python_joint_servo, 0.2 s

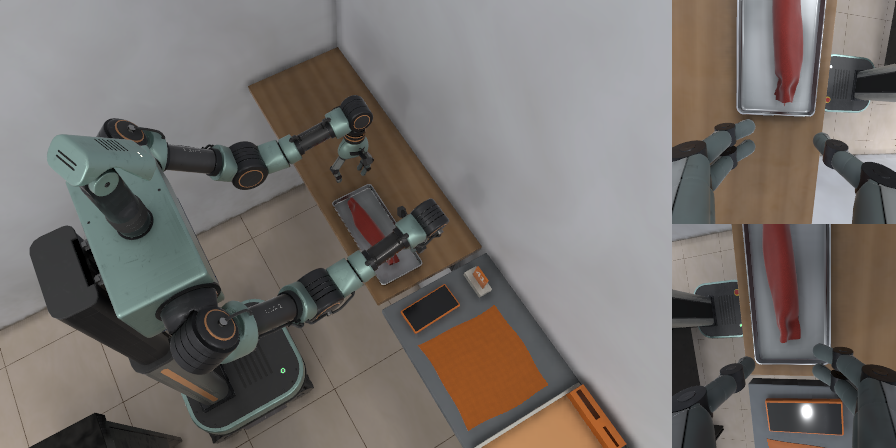R joints 43 -7 60 4 -110 8, 591 -140 120, -15 14 -98, 99 -1 -15, 59, tips 0 -39 145, 12 37 147, -12 37 147. L joints 43 -8 59 3 -110 7, 591 140 121, -15 -13 -98, -99 0 16, 60, tips 0 39 146, 12 -38 147, -12 -38 147. Torso joints 826. Base. Camera 196 -561 1493, 18 38 -91, 87 -48 -3
right.servo_j([0.748, -0.127, 1.039, 0.069, -1.925, 0.133])
right.gripper.move(0.059)
right.move_thumb(0.000, -0.039, 0.145)
right.move_index(0.012, 0.037, 0.147)
right.move_middle(-0.012, 0.037, 0.147)
left.servo_j([0.754, -0.131, 1.029, 0.057, -1.925, 0.128])
left.gripper.move(0.060)
left.move_thumb(0.000, 0.039, 0.146)
left.move_index(0.012, -0.038, 0.147)
left.move_middle(-0.012, -0.038, 0.147)
torso.move(0.826)
base.move(0.000, 0.000, 0.000)

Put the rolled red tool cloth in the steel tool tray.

finish()
